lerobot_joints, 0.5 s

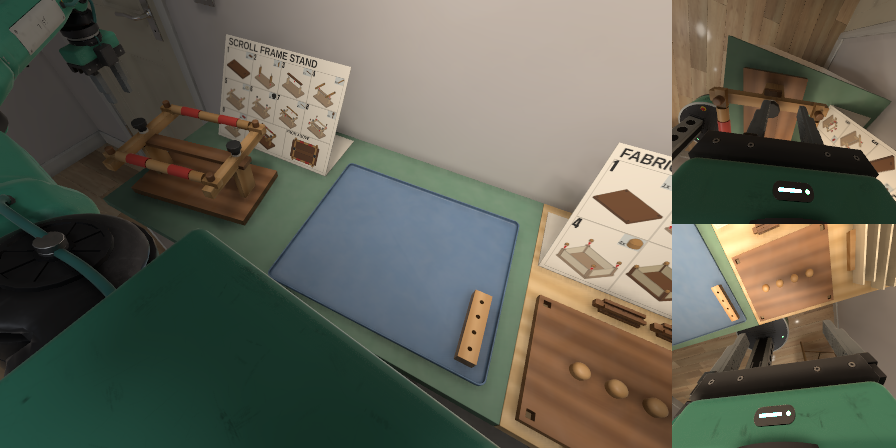R joints 117 65 -93 118 -70 103 -125, 462 -319 388, 0 0 -100, 0 -100 0, 110. L joints 74 91 -69 52 -93 93 -112, 365 902 245, 1 2 -100, 96 29 2, 40. Torso joints 666. Base. Head 37 53. Camera 113 46 649, 48 36 -80, 60 -80 0
{"right_j1.pos": 116.5, "right_j2.pos": 65.0, "right_j3.pos": -93.4, "right_j4.pos": 118.3, "right_j5.pos": -70.1, "right_j6.pos": 102.7, "right_j7.pos": -124.9, "right_grip.pos": 100, "left_j1.pos": 74.5, "left_j2.pos": 90.8, "left_j3.pos": -69.4, "left_j4.pos": 52.1, "left_j5.pos": -93.4, "left_j6.pos": 92.9, "left_j7.pos": -111.8, "left_grip.pos": 37, "t1.pos": 666.4, "forward.pos": 0.0, "left.pos": 0.0, "turn_left.pos": 0.0, "pan.pos": 36.6, "tilt.pos": 52.8}

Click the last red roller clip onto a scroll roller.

{"right_j1.pos": 116.5, "right_j2.pos": 65.0, "right_j3.pos": -93.4, "right_j4.pos": 118.2, "right_j5.pos": -70.1, "right_j6.pos": 102.7, "right_j7.pos": -124.9, "right_grip.pos": 100, "left_j1.pos": 73.9, "left_j2.pos": 92.5, "left_j3.pos": -66.6, "left_j4.pos": 38.7, "left_j5.pos": -95.5, "left_j6.pos": 93.8, "left_j7.pos": -126.9, "left_grip.pos": 37, "t1.pos": 666.4, "forward.pos": 0.0, "left.pos": 0.0, "turn_left.pos": 0.0, "pan.pos": 36.5, "tilt.pos": 52.8}
